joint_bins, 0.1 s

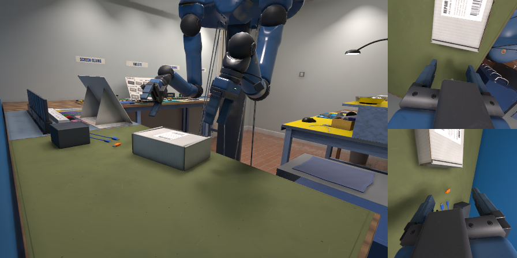R joints 2 -19 132 10 -64 -102, 472 -192 154, 76 14 -64, 63 11 77, 94. L joints -1 24 96 14 -111 -91, 584 158 153, 13 -23 -96, -98 12 -16, 74. Torso joints 695. Base. Camera 1171 379 272, -87 -44 -23, -46 89 4

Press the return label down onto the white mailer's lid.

128 128 128 128 127 128 255 128 128 128 128 128 128 255 128 128 128 128
